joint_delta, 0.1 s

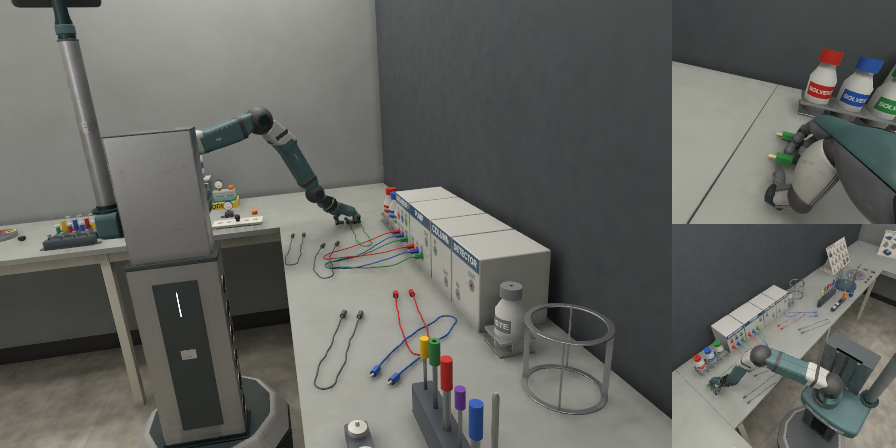R joints 67 67 86 -20 44, 361 -609 -2, 49 -9 -87, -18 -98 0, 14, tips 17 26 107, 18 68 107, 6 43 74. Torso joints 690. Base. Camera -1487 -340 588, 95 -11 -30, -14 -99 -8

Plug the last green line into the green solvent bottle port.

R500502499500500501t500500500i500500500m500500500 B500500500
